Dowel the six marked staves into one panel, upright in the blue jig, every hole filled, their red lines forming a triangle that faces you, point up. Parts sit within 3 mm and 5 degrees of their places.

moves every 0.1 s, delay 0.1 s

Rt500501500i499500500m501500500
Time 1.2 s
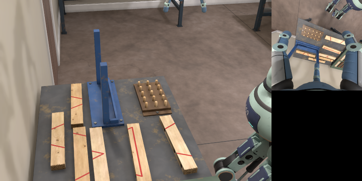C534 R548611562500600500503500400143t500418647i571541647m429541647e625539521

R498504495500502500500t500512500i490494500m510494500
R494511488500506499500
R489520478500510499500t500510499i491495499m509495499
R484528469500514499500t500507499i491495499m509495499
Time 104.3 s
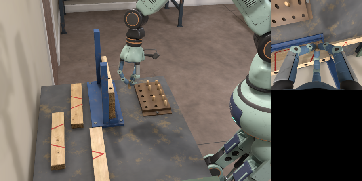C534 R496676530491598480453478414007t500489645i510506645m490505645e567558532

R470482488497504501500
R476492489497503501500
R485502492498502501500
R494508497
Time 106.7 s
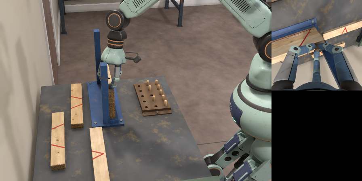C534 R479677523488596476447473420011t500488645i512507646m488506646e558567530

Rt500494500i504502499m496502499
Rt500491501i507504500m494504500
Rt500489503i506503501
Rt500489503m496503501
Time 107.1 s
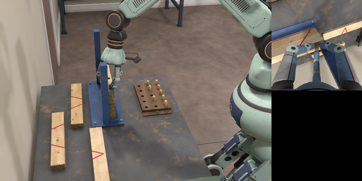C534 R479677522488596476447473420020t500484644i517510645m484509645e558567530

Rt500489504i502501501
R500501501t500489504
R500501501t500489504
R500500501t500489504
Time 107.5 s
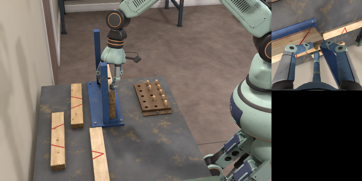C534 R479677522488596476447473420027t500480645i519511646m481511646e558566530

R500499500t500489503
R500492500t500490503
R500485502
R504485507501500500500t500502500
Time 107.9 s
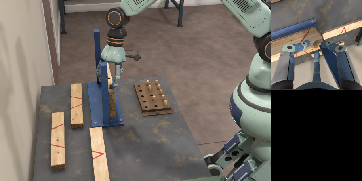C534 R479674522488596476447473420034t500469648i519511647m481511646e559566530

R510492513502499499500t500508498
R519502523504497499500t500508498
R526511531505495499500
R530517535506494499500
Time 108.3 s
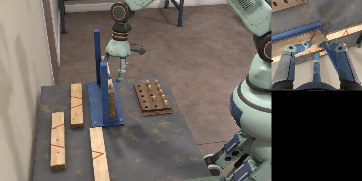C534 R485672530489597480449477417030t500476647i519511647m481511646e563562532

R532522538506494498500t500501500
R532525538506494497500
R532525538507494497500
R532526538507494497500
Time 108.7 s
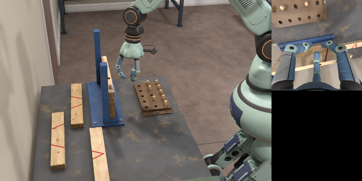C534 R499682547493599487457486411029t500477647i519511647m481511646e565561537

R532525537506494497500
R531525536506494497500
R529525534506495498500
R523524528505496498500
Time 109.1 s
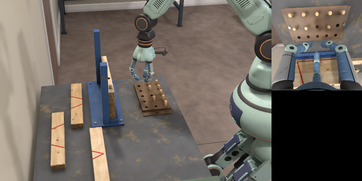C534 R513693564498600496465495407029t500477647i519511647m481511646e565562543

R517522520504497498500
R509519511
R503515504
R500509501
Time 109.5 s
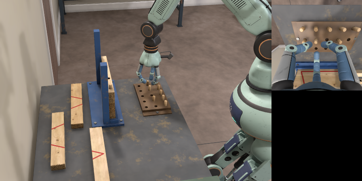C534 R519702571500600500468499405029t500477647i519511647m481511646e562566548

hold
hold
hold
R501507500t500511500i491495500m509495501
R502514501t500504499i496498499m503498499
